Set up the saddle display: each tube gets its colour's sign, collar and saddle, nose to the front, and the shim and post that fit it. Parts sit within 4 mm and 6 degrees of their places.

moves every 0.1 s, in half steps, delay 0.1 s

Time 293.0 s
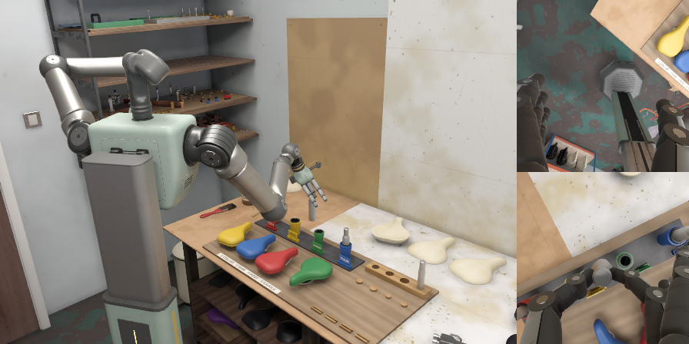C521 R549703702538592510532497405014t500483644i523589640m500514646r477578645e505673614 L373629711500600500595500469126t500576645i523426647m500426647r477426647e310549673

R433506551500490500500
R451512536500492500500
R467514525502492501500
R485508510502494501500
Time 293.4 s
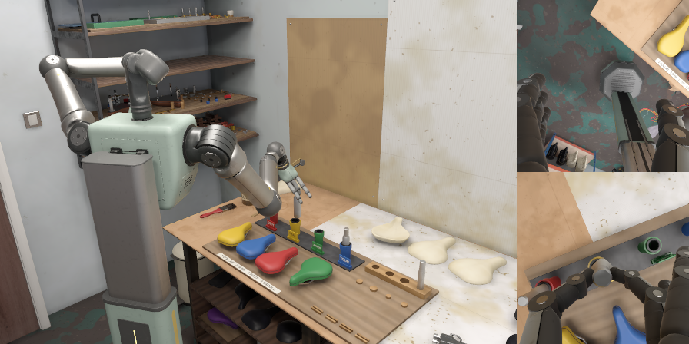C521 R535705713538592512538496407014t500483644i523589640m500514646r477578645e501672621 L373629712500600499595500469126t500576645i523426647m500426647r477426647e310549673

hold
hold
hold
hold
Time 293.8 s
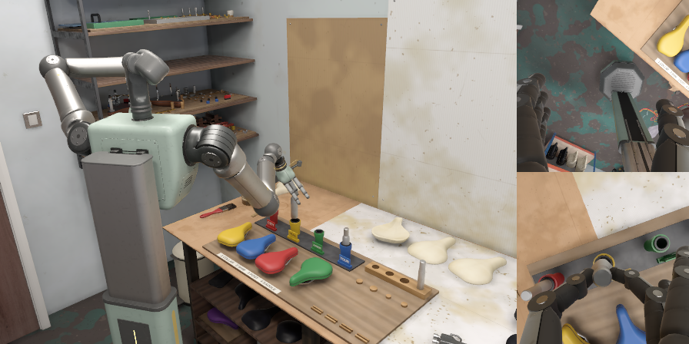C521 R532707716537592513541497409014t500483644i523589640m500514646r477578645e499673622 L373629711500600499595500469126t500576645i523426647m500426647r477426647e310549673

hold
hold
R502498497
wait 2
R499498497
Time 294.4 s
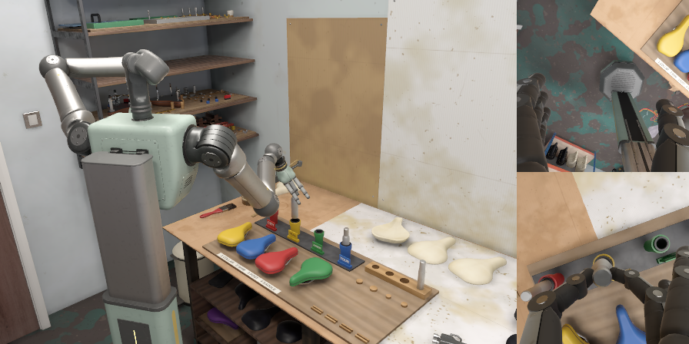C521 R533707716537592513541497409014t500483644i523589640m500514646r477578645e499673622 L373629712500600499595500469126t500576645i523426647m500426647r477426647e310549673

hold
R499500497
R498504496498500499500
R498508496
R499508497
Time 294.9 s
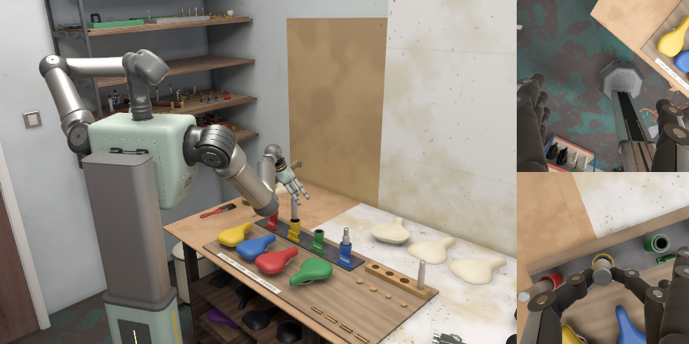C521 R532708715537592513541496409014t500483644i523589640m500514646r477578645e499673622 L373629711500600499595500469126t500576645i523426647m500426647r477426647e310549673

R499508497
R499508497
R499510497
R499510497
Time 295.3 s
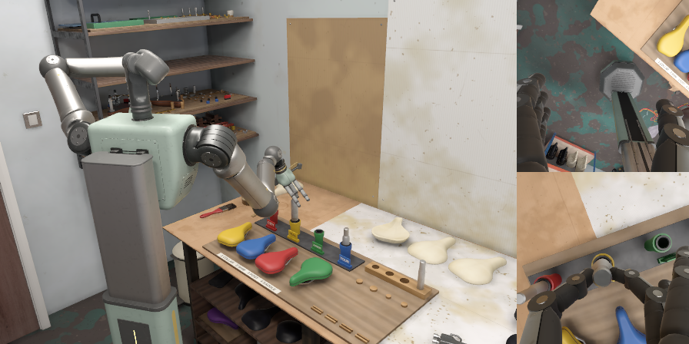C521 R532710715537592513541496409014t500483644i523589640m500514646r477578645e498673622 L373629711500600499595500469126t500576645i523426647m500426647r477426647e310549673

R499508497
R499510497
R500514496
R501498498500500500500
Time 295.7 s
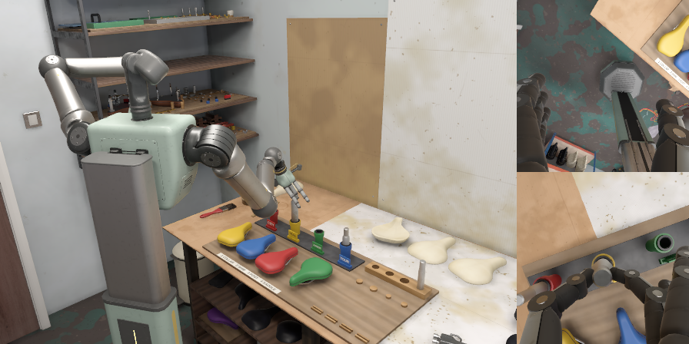C521 R532711715537592513541497409013t500483644i523589640m500514645r477578645e498674622 L373628711500600500595500469126t500576645i523426647m500426647r477426647e310549673

R499498497
hold
hold
hold
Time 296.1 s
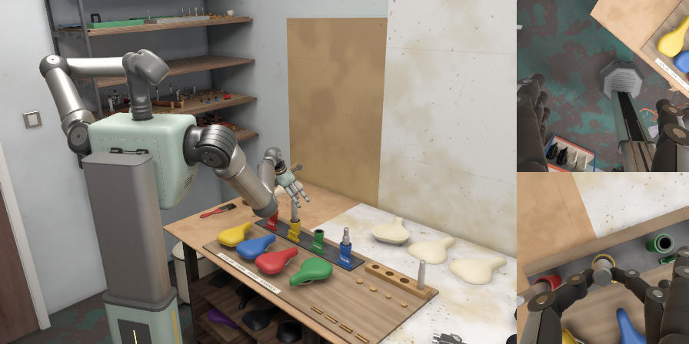C521 R533711716537592513541496409013t500483644i523589640m500514646r477578645e498674622 L373629712500600499595500469126t500576645i523426647m500426647r477426647e310549673

hold
Rt500518492m500472486
Rt500506498m500491497
Rt500499500m500500501
Rm500500499
R500500496t500499500m500500499
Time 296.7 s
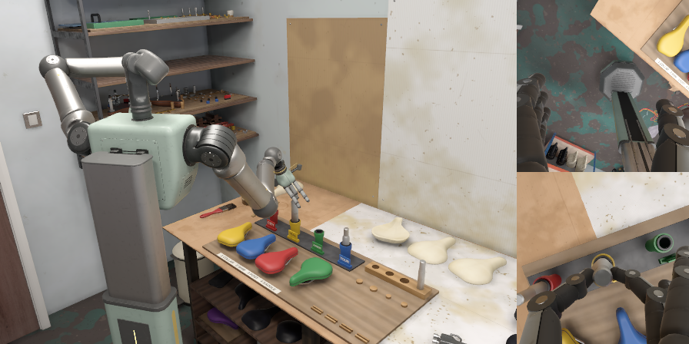C521 R532711715537592513541496409017t500482644i523589640m500516647r477578645e498674621 L373629711500600499595500469126t500576645i523426647m500426647r477426647e310549673

Rm500500499
Rt500498500m500501500
Rt500498500m500502500
R501498498498500499500
Ri500502499r500503499
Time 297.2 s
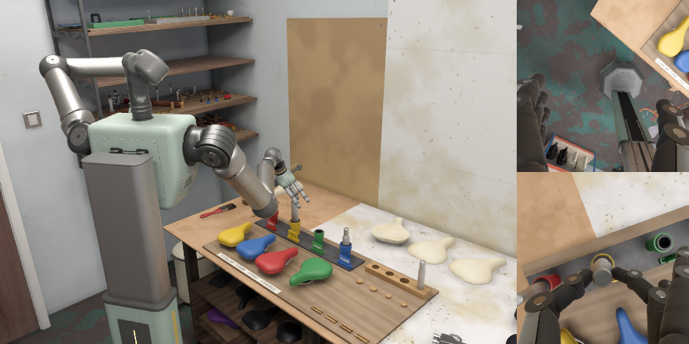C521 R532711715537592513541496409021t500479644i523589640m500518646r477578645e498674621 L373629711500600499595500469126t500576645i523426647m500426647r477426647e310549673

Ri500507495m500502500r500513493
Rt500499500i500506496r500515491
Rt500499501i500510492m500502501r500513492
R499496497i500508493r500513491
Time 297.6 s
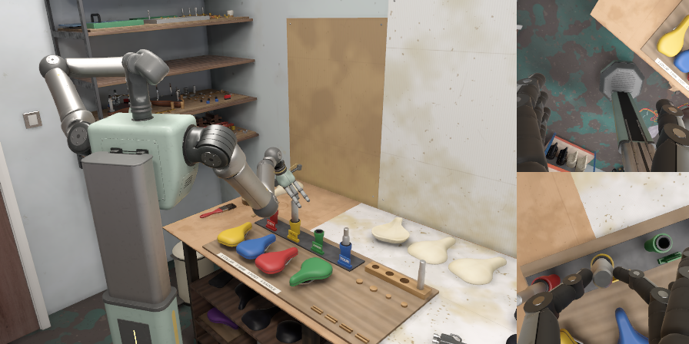C521 R533711715538592512541495409023t500479644i523593637m500520646r477588640e498674622 L373629712500600499595500469126t500576645i523426647m500426647r477426647e310549673

R499492497r500510492
R499478497t500499500i500504496
R499462497
R501456498r500502498
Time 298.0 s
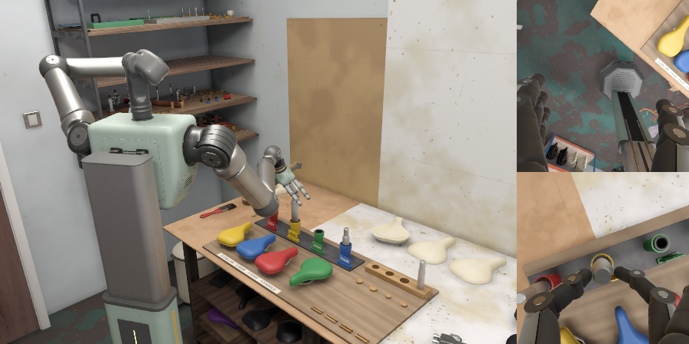C521 R532708715538592512541495409026t500478645i523601630m500521647r477601631e499673622 L373629712500600499595500469126t500576645i523426647m500426647r477426647e310549673

R501460498
R499476497
hold
hold
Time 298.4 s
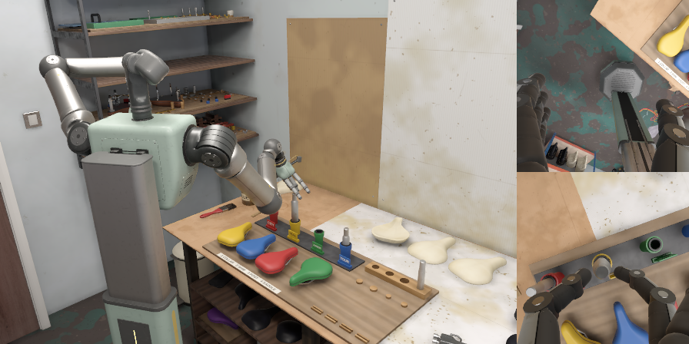C521 R532702715538592512541495409026t500477645i523602629m500521647r477602629e502671623 L373629711500600499595500469126t500576645i523426647m500426647r477426647e310549673

Rm500499500
R499498497t500504500m500496500
R497496498502500501500t500505500m500494500
Rt500505500
R498498496t500505500m500494500
Rt500505500m500494500
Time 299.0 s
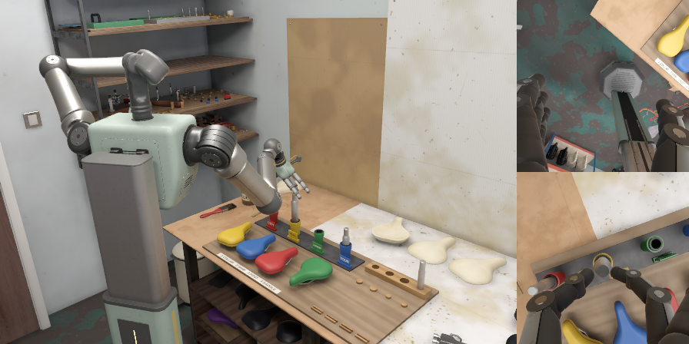C521 R532701715537592513541496409018t500481645i523602629m500516647r477602629e502671623 L373629711500600499595500469126t500576645i523426647m500426647r477426647e310549673

Rt500505500m500494500
R501500498t500505500m500494500
R501504498t500505500m500494500
R499508497t500505500m500494500
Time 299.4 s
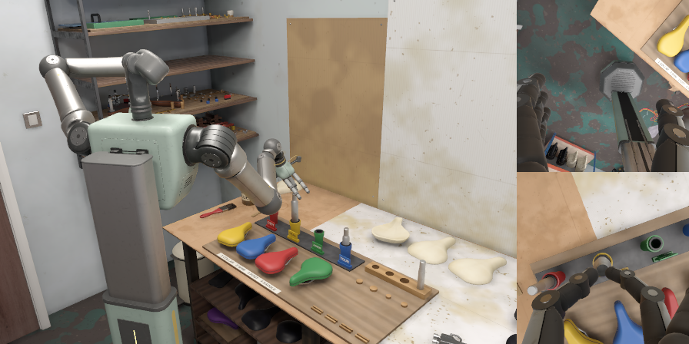C521 R532701715537592513541496409006t500486645i523602629m500510647r477602629e502671622 L373629711500600499595500469126t500576645i523426647m500426647r477426647e310549673

R499512497t500505500
R499520497t500505500
R499532497t500502499m500497499
R499540497t500506497i500498502m500491496r500497503
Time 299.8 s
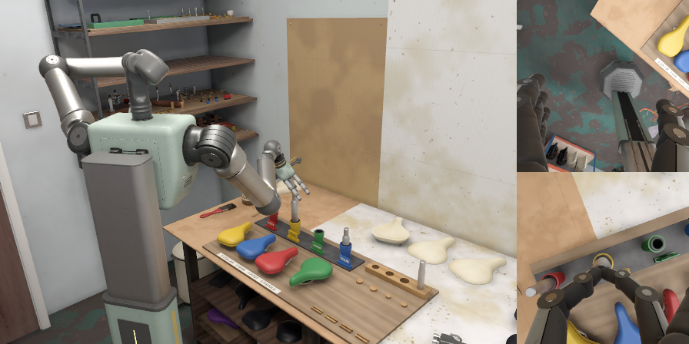C521 R532703715538592513541496409000t500490645i523602629m500504647r477602629e501672622 L373628711500600500595500469126t500576645i523426647m500426647r477426647e310549673

R501542498
R501542498i500497503r500496504
R500542496i500496503r500496503
R500542496i500496503r500498502
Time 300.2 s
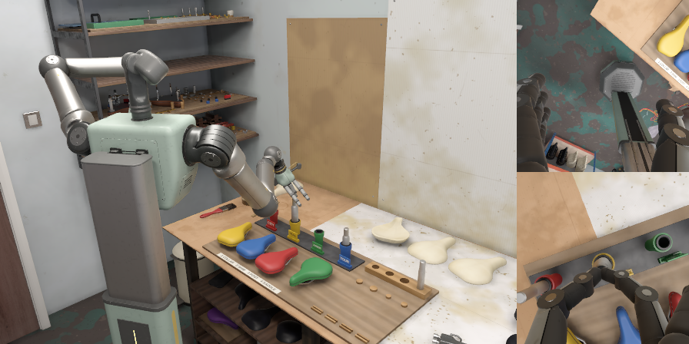C521 R532710715538592513541496409000t500490645i523601631m500503646r477600631e498674622 L373629711500600500595500469126t500576645i523426647m500426647r477426647e310549673

R500542496
R500542496i500499501r500499501
R501540498r500501499
R499532497
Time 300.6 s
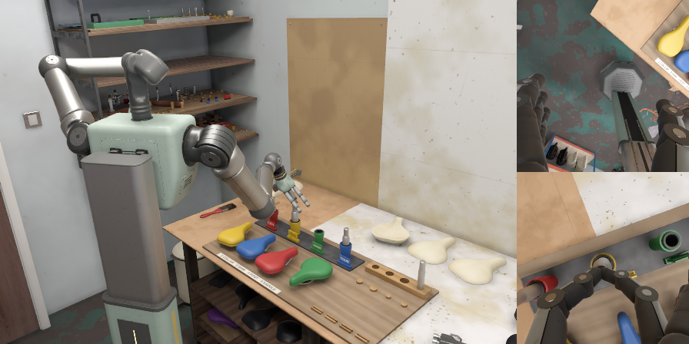C521 R532718715538592513541496409000t500490645i523597634m500503646r477598633e495675621 L373629711500600500595500469126t500576645i523426647m500426647r477426647e310549673

R499524495
Ri500499501m500492497
Rt500508497m500491497r500501499
Ri500498502m500490497
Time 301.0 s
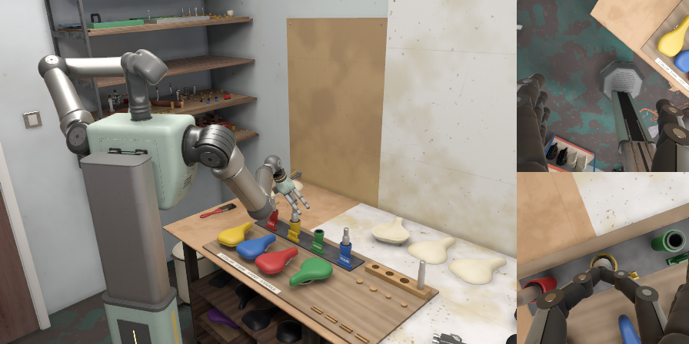C521 R532720715538591514541497409000t500490645i523596634m500502644r477597634e494676621 L373628711500600500595500469126t500576645i523426647m500426647r477426647e310549673

Rt500509496i500498502m500489496
R500520496t500510496i500499501m500487495
R500506496t500511495i500501499m500486494r500502499
R500492496t500512495m500485494
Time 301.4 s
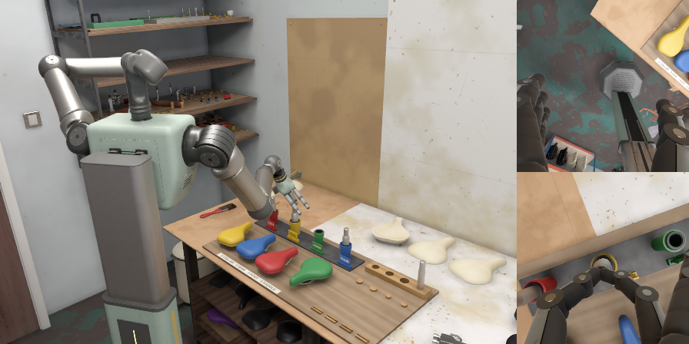C521 R532720715538592514541497409000t500490645i523595636m500502644r477595636e494676621 L373629711500600500595500469126t500576645i523426647m500426647r477426647e310549673

R499490497m500484492r500501499
Rt500513494i500502499m500482490
Rm500481489r500498502
Rt500514493i500501499m500480488r500497502
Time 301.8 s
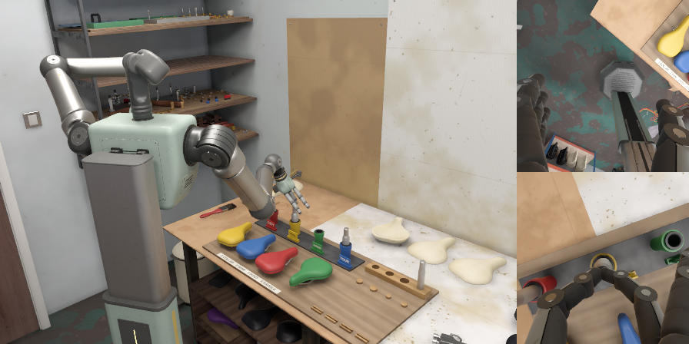C521 R532719715537592513541496409000t500491645i523594637m500503646r477596635e495675621 L373629712500600499595500469126t500576645i523426647m500426647r477426647e310549673

Rt500515493m500479488r500497502
Rt500516492i500498501m500478487
Ri500497502m500477486r500497502
R501500498t500514493i500493504m500480488r500494504
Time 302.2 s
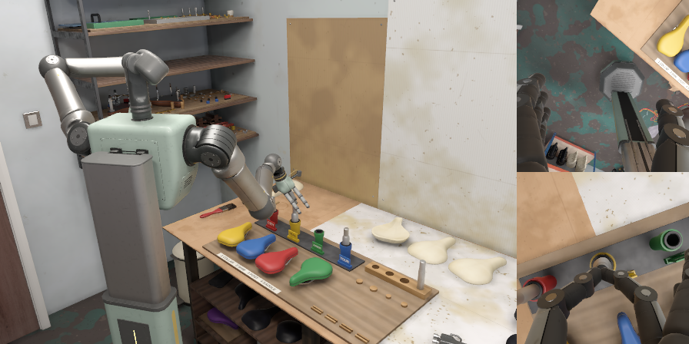C521 R532719715537592513541496409000t500491645i523594636m500503646r477593637e495675621 L373628711500600500595500469126t500576645i523426647m500426647r477426647e310549673

R501498498t500507496i500493504m500489494r500493504
Rt500501499i500493504m500498499r500493504
Ri500493504m500498499
Rt500501499i500499501r500499500
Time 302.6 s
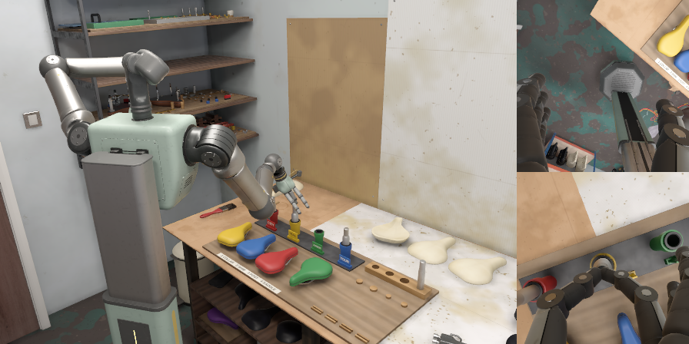C521 R532719715537592513541496409000t500490645i523587640m500503646r477586641e495675621 L373628711500600499595500469126t500576645i523426647m500426647r477426647e310549673

R503488495t500499499i500502499m500500499r500502498
R507470488t500490500i500510494m500512501r500510494
R525466469t500480500i500513491m500524501r500516490
R549476441t500479501i500513491m500526501r500515490
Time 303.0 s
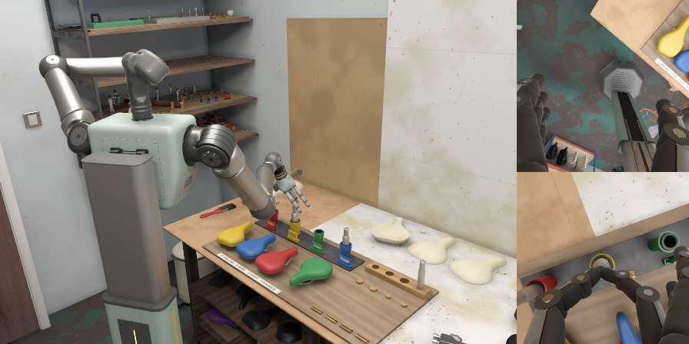C521 R533716714537592513541496409001t500487644i523588640m500506646r477587640e496675620 L373629712500600499595500469126t500576645i523426647m500426647r477426647e310549673

R565488422t500485500i500510492m500518500
R570492416i500506495m500508500r500504496
R571496414t500497500r500502498
R570498416i500503497r500503497
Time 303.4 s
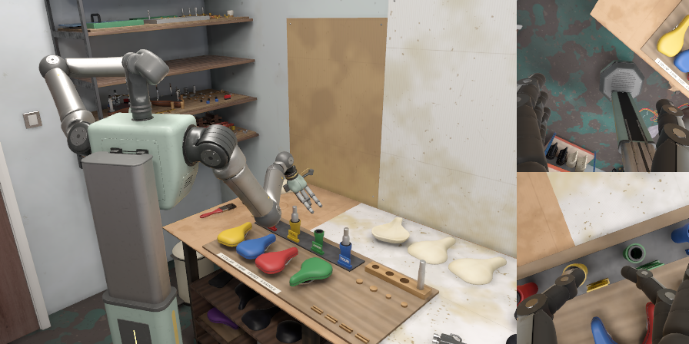C521 R546712700537592513541497409045t500468645i523600631m500531647r477600631e500678609 L373628711500600499595500469126t500576645i523426647m500426647r477426647e310549673

R569498418501500498500r500503498
R572498417r500504496
R570500416t500501500m500499500r500502498
R570500416
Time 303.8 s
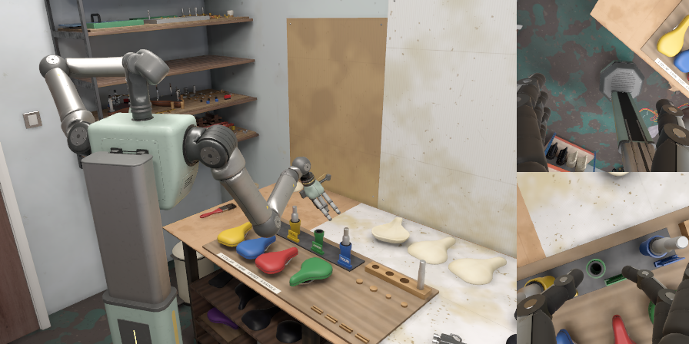C521 R560712684537592514541497409046t500467645i523601631m500531647r477601631e498682598 L373629711500600499595500469126t500576645i523426647m500426647r477426647e310549673

R570498416
R569498418
R570498416
R569498418
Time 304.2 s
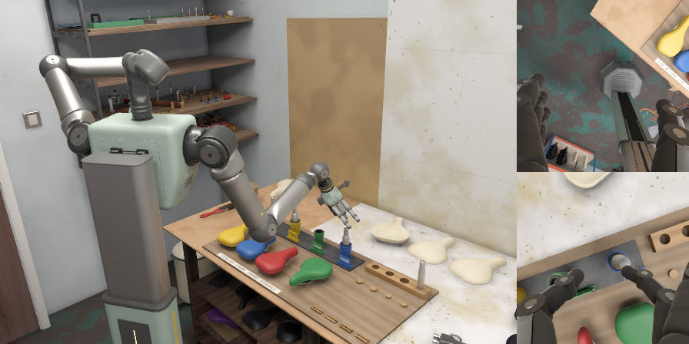C521 R577712663537592514541497409045t500468645i523600631m500530647r477603629e495684595 L373628711500600499595500469126t500576645i523426647m500426647r477426647e310549673

R570496416
R570496416
R570498416
R570498416
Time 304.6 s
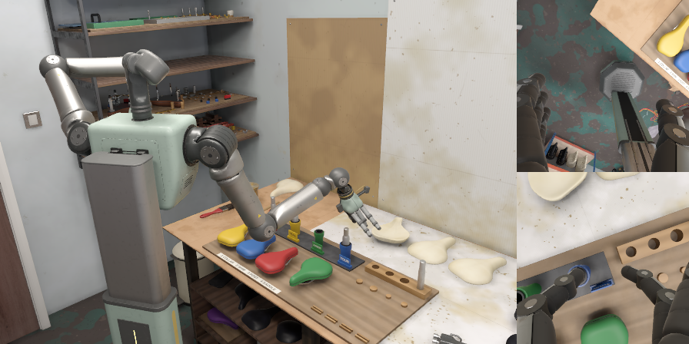C521 R593712645537592514542498409045t500468645i523600631m500530647r477603629e495684597 L373628711500600499595500469126t500576645i523426647m500426647r477426647e310549673

R569498415499500497500
R569496418
R569496418
R569498415e550474490
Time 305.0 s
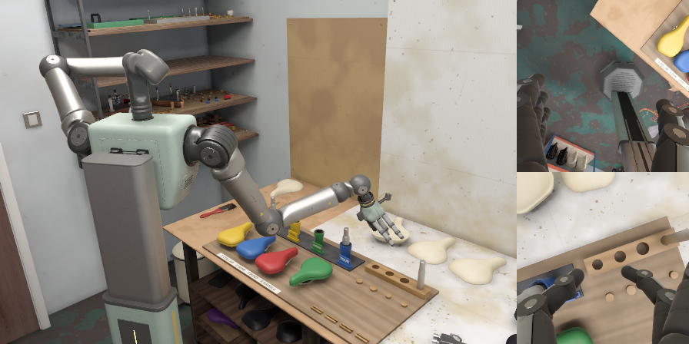C521 R609712627537592515542498409044t500468645i523600631m500530647r477603629e501680600 L373628711500600500595500469126t500576645i523426647m500426647r477426647e310549673

R569498415e554470483
R568500417e557466482
R566500420e556462480
R558504430e552462475
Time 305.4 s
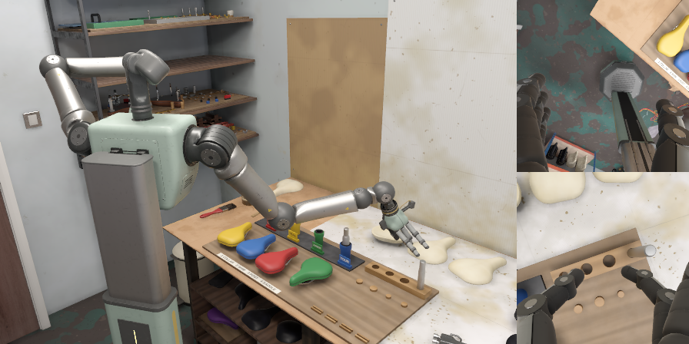C521 R624712608537592515542498409044t500468645i523600631m500530647r477603629e513673597 L373628711500600500595500469126t500576645i523426647m500426647r477426647e310549673

R546506441501502498500
R531510460
R517510475
hold
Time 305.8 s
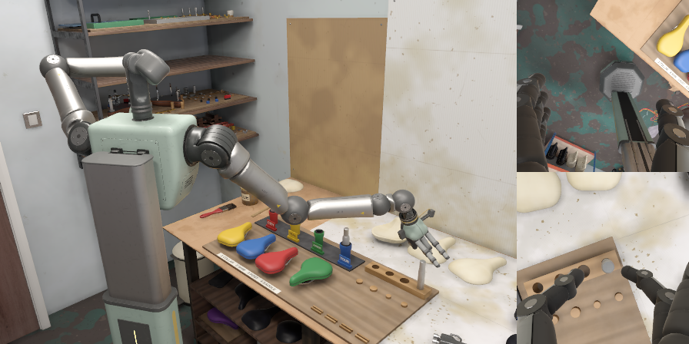C521 R635715596538591516541499409044t500468645i523600631m500530647r477603629e523666592 L374628711500600500595500469126t500576645i523426647m500426647r477426647e310549673

hold
hold
hold
hold
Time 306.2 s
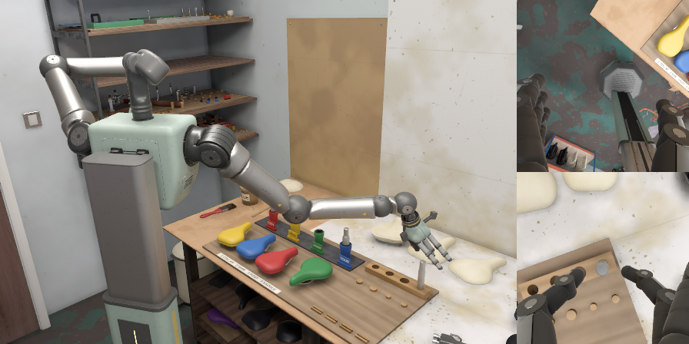C521 R636715595538591515541498409044t500468645i523600631m500530647r477603629e524665592 L373628711500600499595500469126t500576645i523426647m500426647r477426647e310549673

hold
R495496497
hold
hold
hold
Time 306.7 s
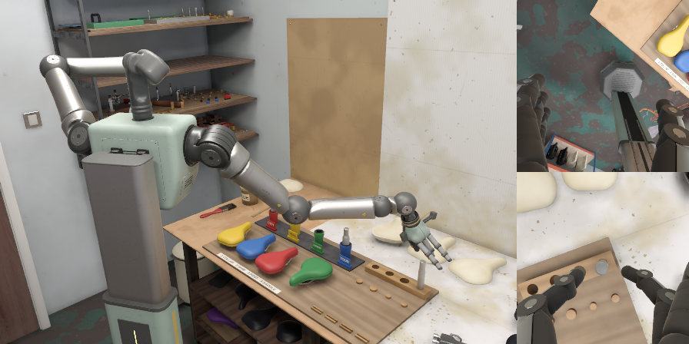C521 R636715595538591515541498409044t500468645i523600631m500530647r477603629e523666592 L374628711500600500595500469126t500576645i523426647m500426647r477426647e310549673

R499518502502498501500t500504500i500502498m500495500
R501538503501496503500t500505500m500494500
R501550503t500505500
R500552500t500503499m500495498
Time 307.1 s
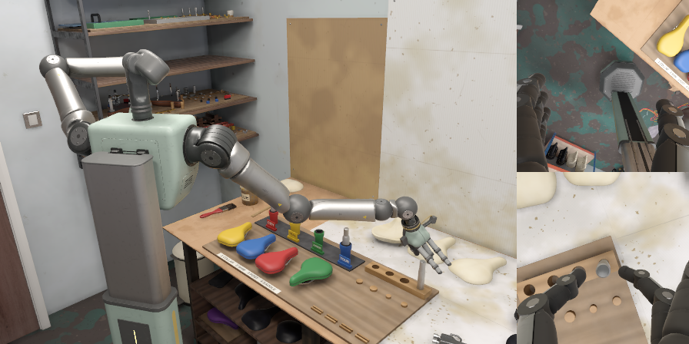C521 R636721595536592516543499410037t500471645i523600632m500526647r477603629e524665592 L373628711500600500595500469126t500576645i523426647m500426647r477426647e310549673

R497538498t500508498i500500499m500488496r500496504
R497520498t500502500i500504496m500501500r500501500
R496508500i500504496m500503501r500501499
Ri500504496
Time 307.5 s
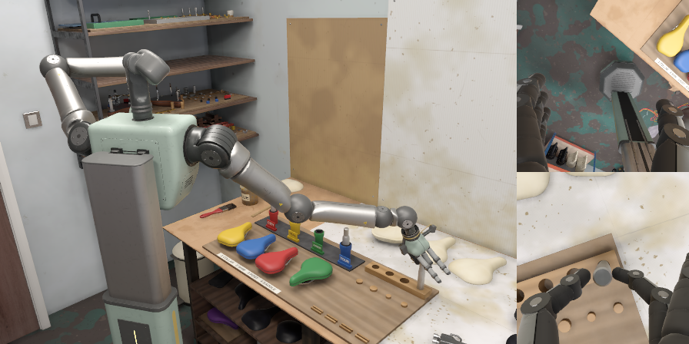C521 R636729595536592516543499410027t500476644i523598633m500520645r477602630e525664591 L374628711500600500595500469126t500576645i523426647m500426647r477426647e310549673

Ri500504496
Rr500502498
Rt500501500m500499500r500502498
Rt500505500m500496500
hold
Rt500505500m500496500
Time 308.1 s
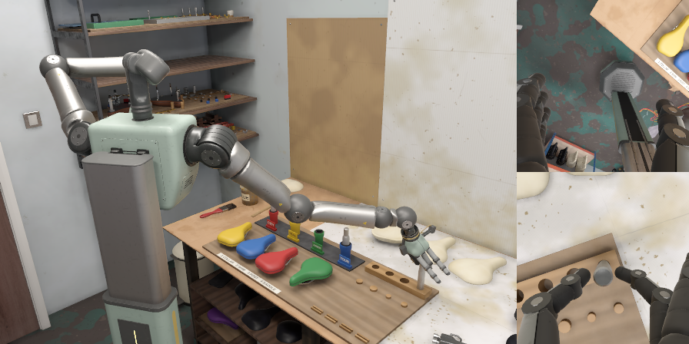C521 R636729596536592516543499410027t500477645i523598633m500521646r477600631e525664591 L374628711500600500595500469126t500576645i523426647m500426647r477426647e310549673

Rt500505500m500496500
Rt500504500m500496500
Rt500504500m500496500
Rt500501500m500499500
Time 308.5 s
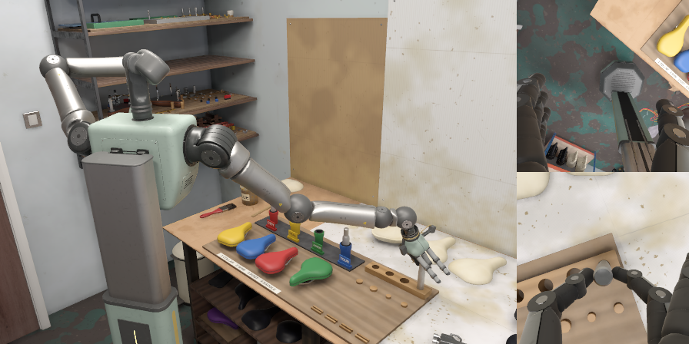C521 R636729596536592516543499410019t500481645i523598633m500518646r477600631e525664591 L374628711500600500595500469126t500576645i523426647m500426647r477426647e310549673

Rt500510496i500503498m500484494r500501499
Rt500520490i500499500m500470484r500498502
Rt500526486i500496503m500462476r500495504
Ri500494505m500463477r500493505
Rt500526487i500493505r500493505
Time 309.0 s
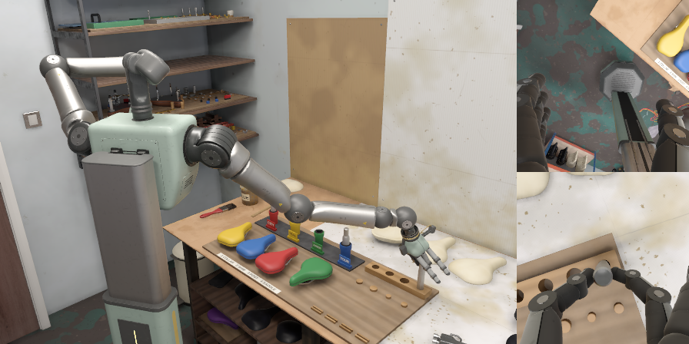C521 R636729596536592516543499410014t500484644i523597634m500515646r477598634e525664591 L374628711500600500595500469126t500576645i523426647m500426647r477426647e310549673

Ri500493505r500493505
Rt500525487i500494504m500463477r500493504
Ri500494504r500494504
hold
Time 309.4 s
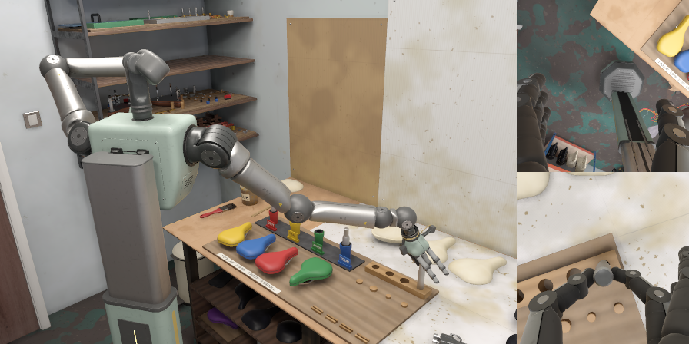C521 R636729596536592516543499410014t500484644i523589639m500515646r477589640e525664591 L374628711500600500595500469126t500576645i523426647m500426647r477426647e310549673

R497484498r500496502
R497462498r500498501
R495436501
R493416508r500498501
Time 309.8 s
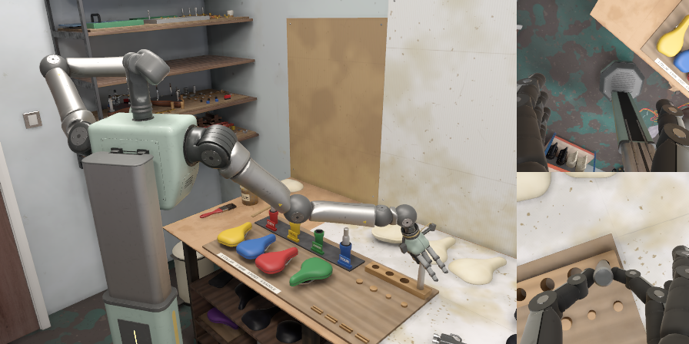C521 R636726595536592516543499410014t500484644i523585642m500515645r477583643e525665591 L374628711500600500595500469126t500576645i523426647m500426647r477426647e310549673

R483410525
R470420547
R456444567
R451460580
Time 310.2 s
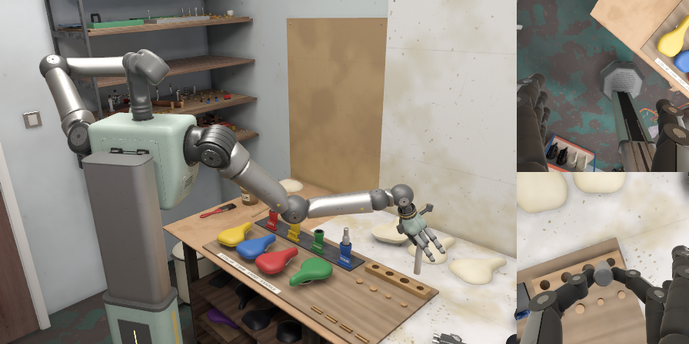C521 R633709601537592516543499410014t500484644i523585642m500515645r477582644e522667595 L373628711500600500595500469126t500576645i523426647m500426647r477426647e310549673

R447480585
R446490587
R445496589
R446496587
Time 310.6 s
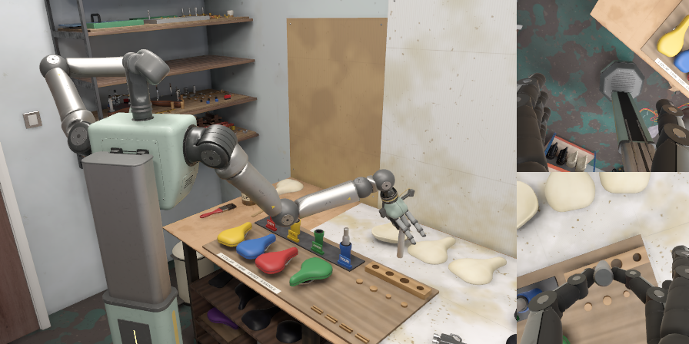C521 R623704617537592516543498410014t500484644i523585642m500515646r477582644e514673600 L373629711500600499595500469126t500576645i523426647m500426647r477426647e310549673

R445498589
R444498588
R442496587
R441496584
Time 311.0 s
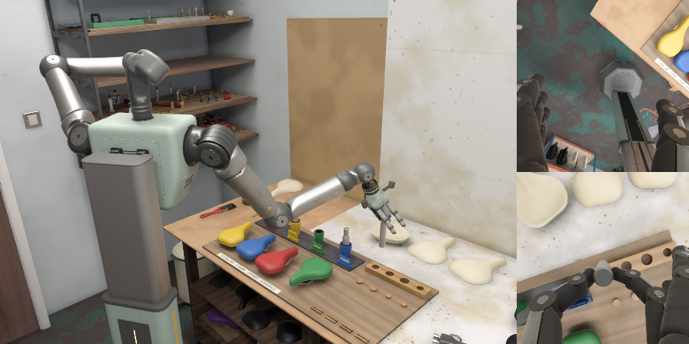C521 R610703639537592515542498409014t500484644i523585642m500515645r477582644e507676602 L374628711500600500595500469126t500576645i523426647m500426647r477426647e310549673

R439496580
R435498578
R430498575
R426498570
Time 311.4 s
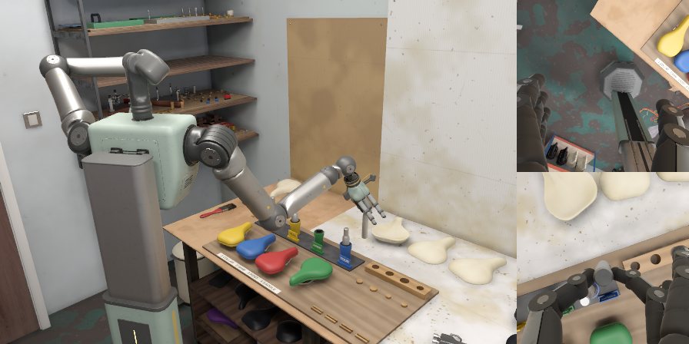C521 R597703658537592515542498409014t500484644i523585642m500515645r477582644e504678603 L373628711500600499595500469126t500576645i523426647m500426647r477426647e310549673

R422498565
R416498560
R414498556
R412498550500500500500
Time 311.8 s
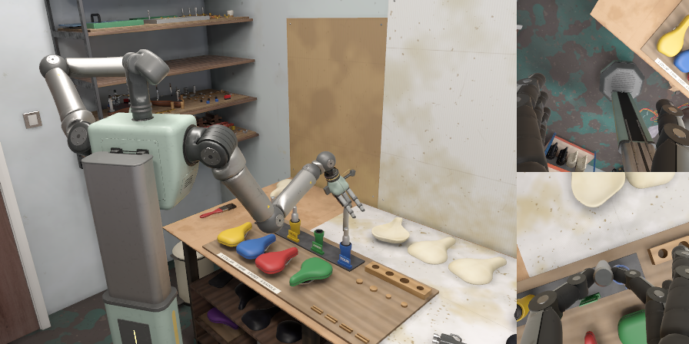C521 R580703673537592515542498409014t500484644i523585642m500515645r477582644e502679602 L373629711500600499595500469126t500576645i523426647m500426647r477426647e310549673

R415502545e496504495
R424506539
R440510532
R460514521
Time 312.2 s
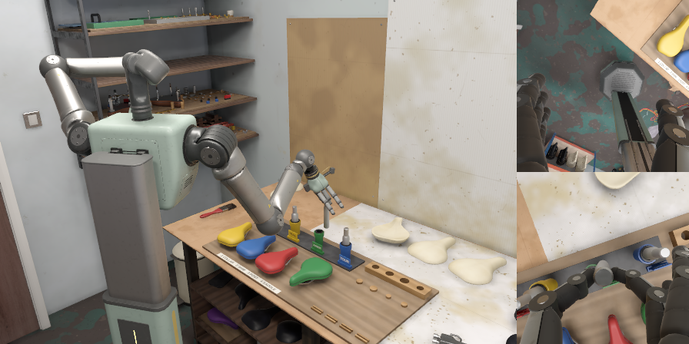C521 R562704684538591514542497409014t500484644i523585642m500515646r477582644e502680600 L373629711500600499595500469126t500576645i523426647m500426647r477426647e310549673

R476514514
R491506504
hold
hold
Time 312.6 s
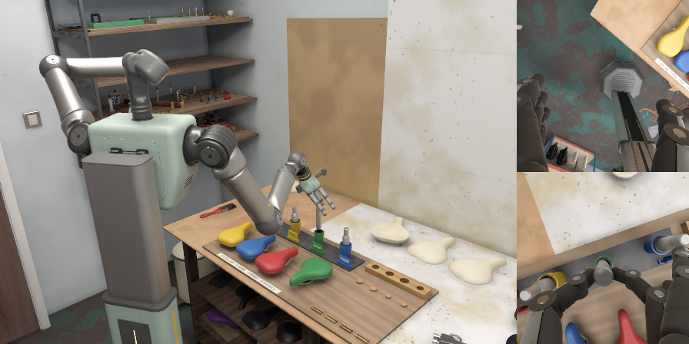C521 R556707687538592514542497409014t500484644i523585642m500515646r477582644e501680600 L373629712500600499595500469126t500576645i523426647m500426647r477426647e310549673

hold
hold
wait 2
R502500497
R502504497498502499500
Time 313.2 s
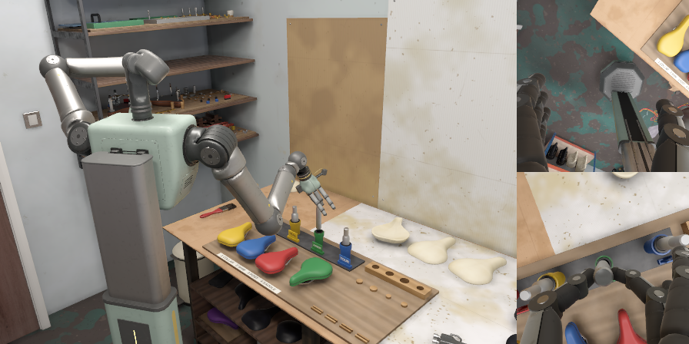C521 R556707687537592515542497409014t500484644i523585642m500515646r477582644e501680601 L373629711500600499595500469126t500576645i523426647m500426647r477426647e310549673

R500506496
R499508497
R499510497
R499508497
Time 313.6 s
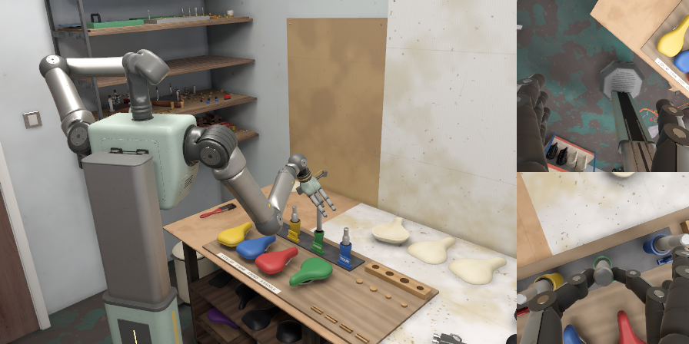C521 R557709687538592513541496409014t500484644i523585642m500515646r477582644e501680600 L373629711500600499595500469126t500576645i523426647m500426647r477426647e310549673

R498508499
R498508499
R499508497
R499510497
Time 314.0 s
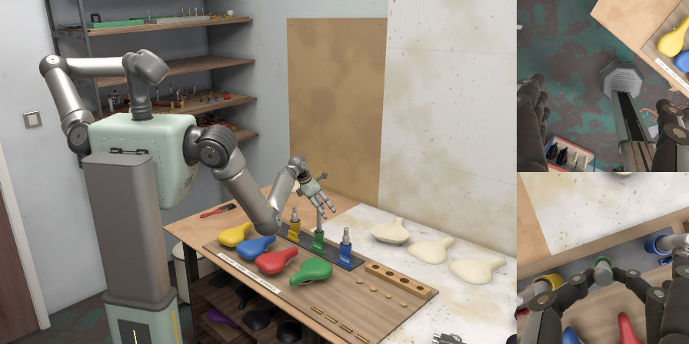C521 R557711687538591514541496409014t500484644i523585642m500515645r477582644e500681600 L373628711500600499595500469126t500576645i523426647m500426647r477426647e310549673

R499516497
R499498497
hold
hold
